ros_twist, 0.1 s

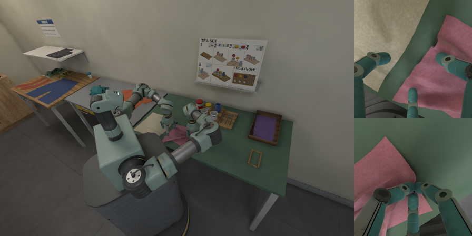R 464 64 43, 2 -8 -100, -65 -76 5, 4, tips 0 -6 147, 6 6 148, -13 8 144. L 344 256 31, -8 11 -99, 100 -2 -8, 79, tips 0 48 147, 41 -24 147, -41 -24 147. Base. Camera 104 -582 892, 27 70 -66, 88 -46 -13

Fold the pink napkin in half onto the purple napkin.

right_twist: {linear: {x: 0.000, y: 0.000, z: 0.000}, angular: {x: 0.00, y: 0.00, z: 0.00}}
right_gripper: {position: 0.000}
right_thumb: {thumb_x: 0.000, thumb_y: 0.000, thumb_z: 0.000}
right_index: {index_x: 0.000, index_y: 0.000, index_z: 0.000}
right_middle: {middle_x: 0.000, middle_y: 0.000, middle_z: 0.000}
left_twist: {linear: {x: 0.010, y: -0.004, z: 0.000}, angular: {x: 0.00, y: 0.00, z: 0.00}}
left_gripper: {position: 0.069}
left_thumb: {thumb_x: 0.000, thumb_y: 0.000, thumb_z: 0.000}
left_index: {index_x: 0.008, index_y: -0.010, index_z: 0.000}
left_middle: {middle_x: -0.010, middle_y: -0.003, middle_z: 0.000}
cmd_vel: {linear: {x: 0.000, y: 0.000}, angular: {z: 0.00}}
